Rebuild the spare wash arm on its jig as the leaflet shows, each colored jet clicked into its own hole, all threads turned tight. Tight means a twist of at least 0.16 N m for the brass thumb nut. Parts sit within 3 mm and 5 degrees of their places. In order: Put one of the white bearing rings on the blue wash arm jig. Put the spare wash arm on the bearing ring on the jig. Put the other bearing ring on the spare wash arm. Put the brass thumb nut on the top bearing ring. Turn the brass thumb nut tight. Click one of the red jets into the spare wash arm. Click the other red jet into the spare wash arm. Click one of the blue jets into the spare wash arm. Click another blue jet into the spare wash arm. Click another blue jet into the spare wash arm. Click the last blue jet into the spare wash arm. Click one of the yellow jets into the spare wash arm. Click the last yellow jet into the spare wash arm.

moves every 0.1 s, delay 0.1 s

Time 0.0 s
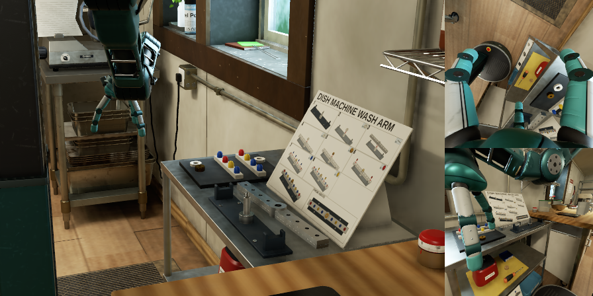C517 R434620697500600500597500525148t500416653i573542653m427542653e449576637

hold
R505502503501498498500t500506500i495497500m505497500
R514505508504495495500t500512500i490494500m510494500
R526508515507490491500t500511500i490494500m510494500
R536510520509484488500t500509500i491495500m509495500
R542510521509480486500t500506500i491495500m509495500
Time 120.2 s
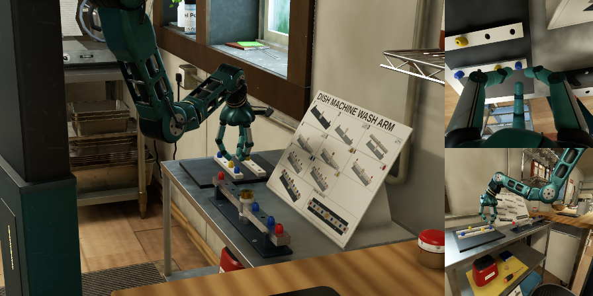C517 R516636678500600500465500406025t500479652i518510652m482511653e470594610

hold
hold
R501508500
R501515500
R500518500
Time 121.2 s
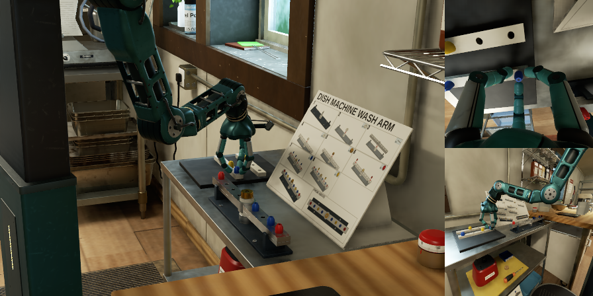C517 R516644677500600500464501407025t500479652i518510652m482511653e469594609

R500499500500499500500t500505500i496498500m505497500
hold
Ri496498500m505497499
R500500500t500505500i496497500m505497499
Ri496497500m505497500
Rt500501500i499499500m501499500
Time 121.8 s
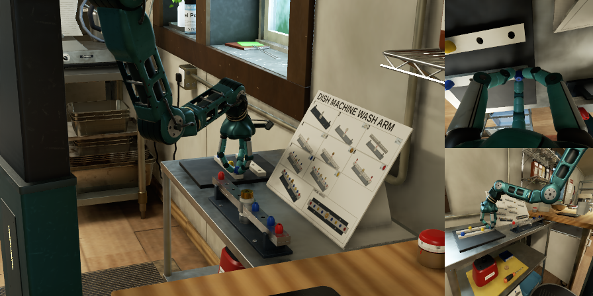C517 R516644677500600500465501406014t500485653i514508653m487508653e469594609

Rt500507495i489494493m511494493
R500500500t500515491i480488486m520488486
R500493500t500521488i474485481m526485480
R500484496t500520489i475486482
R500480480500498500500m525486482
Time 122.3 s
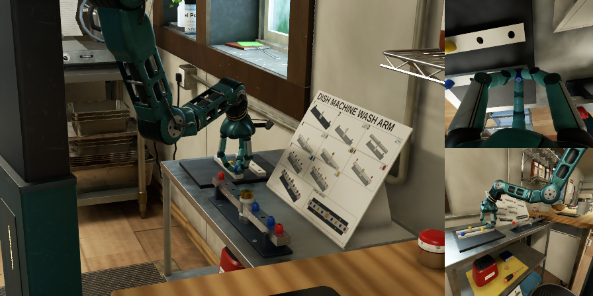C517 R516642677500600501465501406011t500486651i512507652m488507652e469595609

R500480461500495500500t500519489
R500483447500492500500
R500487442500491500500
R500490441499491501500
R500491441499491501500
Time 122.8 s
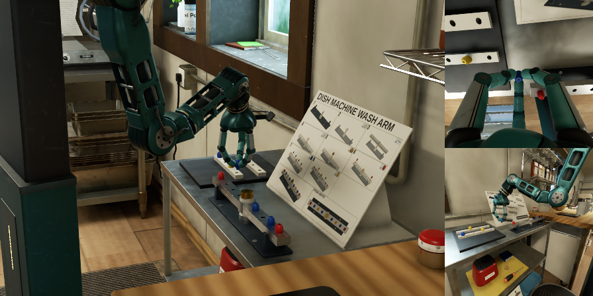C517 R516633653501600502477502403011t500486651i512507652m488507652e463599595

R500492441499492500500
R500492441499492500500
R500495443499491501500
R500498448499492501500
R501503463499495501500
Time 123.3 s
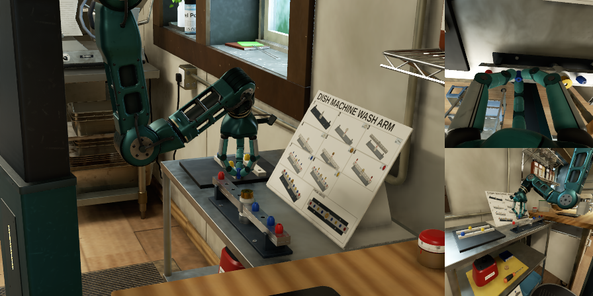C517 R515629621500600502493502400011t500486651i512507652m488507652e456600586

R501506478499497500500
R500505490
hold
hold
hold
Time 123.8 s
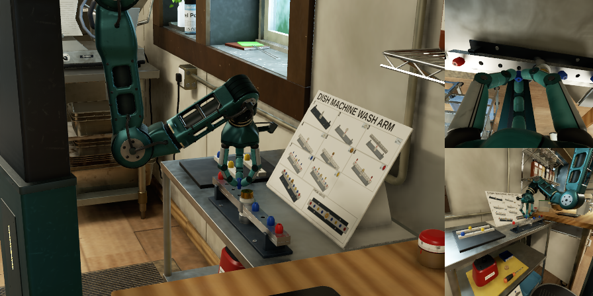C517 R515630613500600501497501400011t500486651i512507652m488507652e455600585

R501506500
R501512500
R500515500
R500515500
R500514500
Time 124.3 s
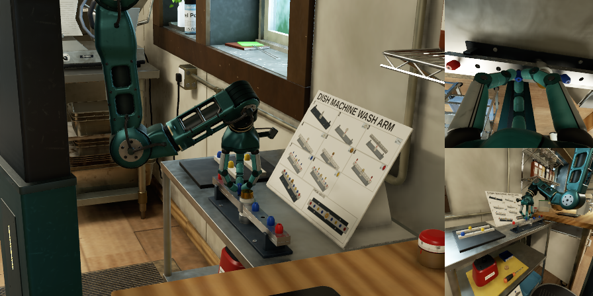C517 R516635613500600501497501400011t500486651i512507652m488507652e453600585

R500512500
R500512500
R500509500499500501500
R501503500
R501498500
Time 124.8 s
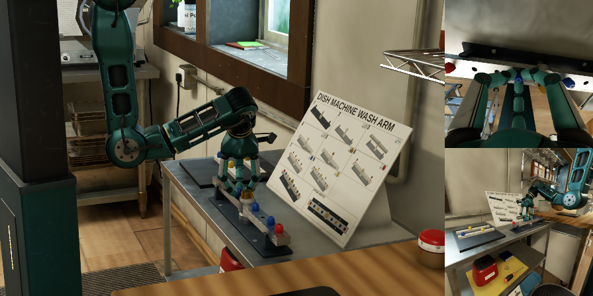C517 R516637613501600501497501400010t500486651i511507651m489507651e453600585

R501495500
R500494500
hold
hold
Rt500515492i481489487m519489487
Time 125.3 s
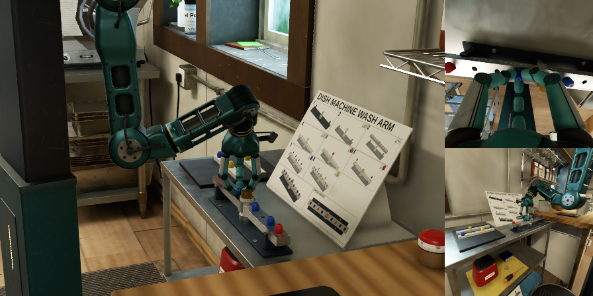C517 R516636613500600500497500400011t500486651i512507652m488507652e453600585

R500494500t500505498i493496497m507496497
R500486500t500499500i501500500m499500500
R500477504t500499500
R497479524500499500500t500496500i503502500m497502500
R494485548t500494501i507504501m494504501
R492492561500499501500t500495501m494503501
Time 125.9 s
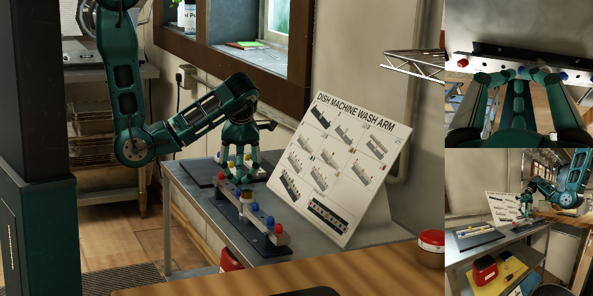C517 R515628620501600500497500400014t500484651i513507651m487508652e458600588

R491497565
R491500566501499500500t500498500
R491500566501498500500t500499500
R491500565
R492501566501499500500
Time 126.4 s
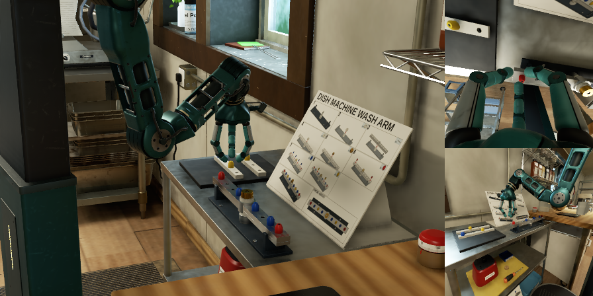C517 R511626656500600500500500400025t500479652i518510652m482510653e467597601

R492501566
R492501566501499500500
R492502566501498500500
R492504565
R492512561
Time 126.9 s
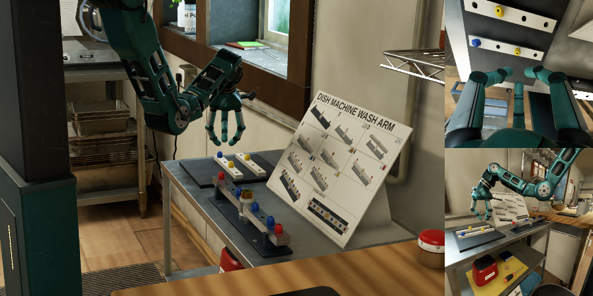C517 R506627692499600500502500400025t500479652i518510652m482510653e474587624

R493520553501499499500
R496523535
R499521516
R500513504
hold
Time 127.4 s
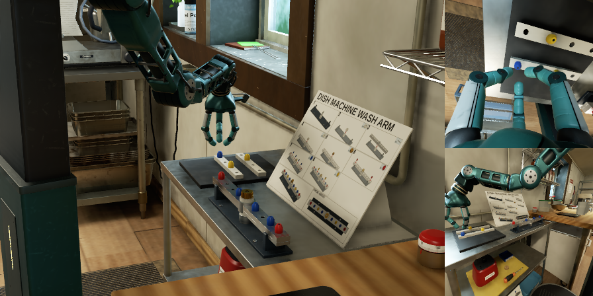C517 R504636713500600500503500400025t500479652i518510652m482510653e475579636

hold
R501501499
R501502500
R501509501
R501515502
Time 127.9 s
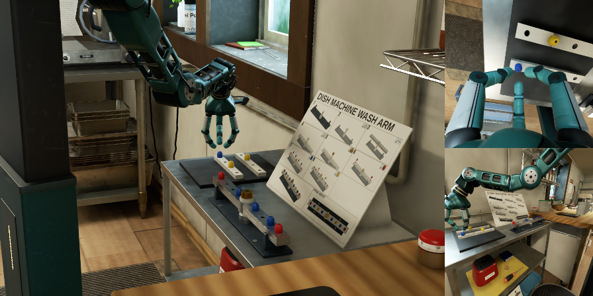C517 R504637713500600501503501400025t500479652i518510652m482510653e475579636

R501517501
R500516500
R500510500
hold
hold
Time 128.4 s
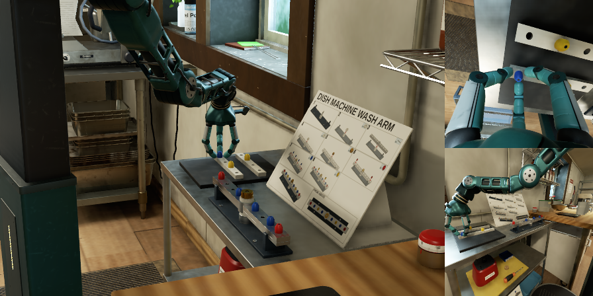C517 R504645713500600501503501400025t500479652i518510652m482510653e476578637

hold
Rt500502500i498499500m503498500
Rt500504500i496498500m505497500
Rt500504500
Rt500504500i496498500m505497499
Rt500504500i496498500m505497499
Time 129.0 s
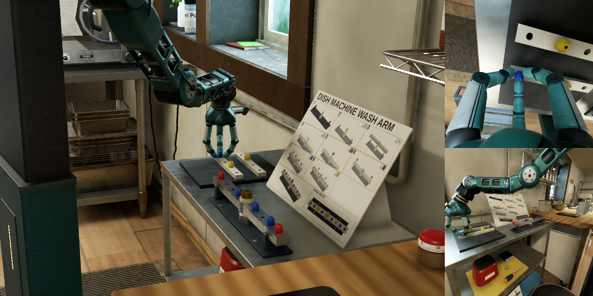C517 R504644713500600501503501400016t500483652i514508652m486508653e476578637

Rt500504500i496498500m501500500
Rt500503498i495497497m505497497
R500499500t500511494i485492491m516491490
R500492499t500514492i481489488m520488487
R501484496
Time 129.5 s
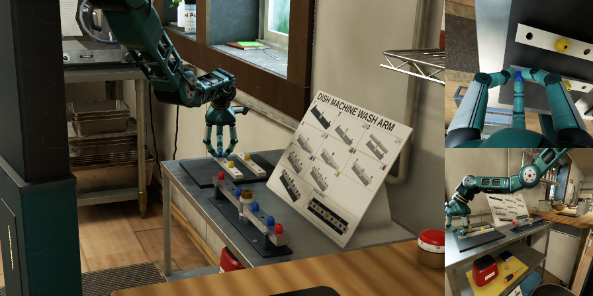C517 R504643713500600501503501400011t500486652i512507652m488507652e475578636

R502478480500501500500
R502477462500502500500t500514493i481489488m519489488
R503481448500503500500t500516491i479488485m522487485
R504486440499503501500t500518490i477487483m524486483
R504490438499503501500t500519489i476486482m525485482
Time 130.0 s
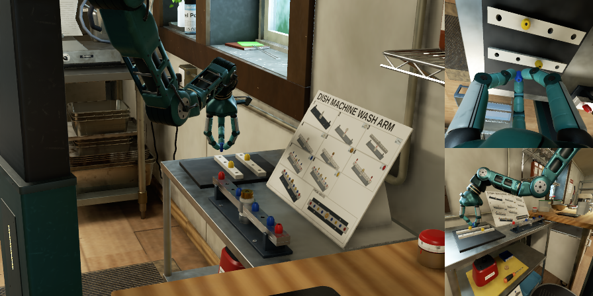C517 R505632692500600502500502400011t500486651i512507652m488507652e471590619

R504492438499503500500
R503493438499503500500
R503493438499503501500
R504493438499503501500
R504494438498503500500
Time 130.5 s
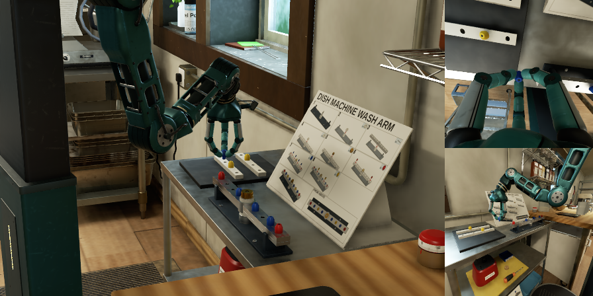C517 R507628658500600502494502400010t500486651i512507651m488507652e463598597

R504498440498503500500
R504502444
R502507460499502501500
R501510477
R501508490t500517491i478488485m523487484
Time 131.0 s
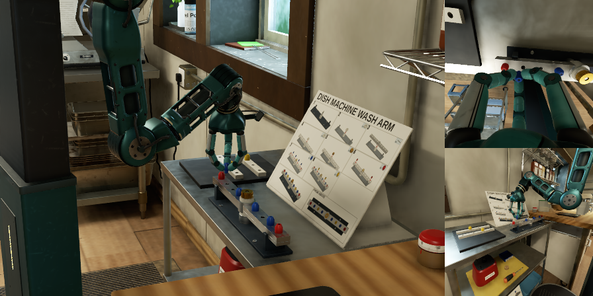C517 R508629633500600501490501401010t500486651i512507651m488507652e454600587

Rt500512494i483491490m518489489
hold
hold
R501506500
R502512500
